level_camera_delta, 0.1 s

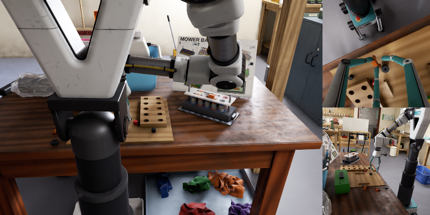R -152 548 839, 0 100 -1, -62 1 78, 28, tips 0 -18 200, 21 13 199, -15 10 200. Base. Camera 596, 0 47 88, 100 0 0

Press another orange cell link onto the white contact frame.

R490517497500489500485t500507498i500500500m508491497
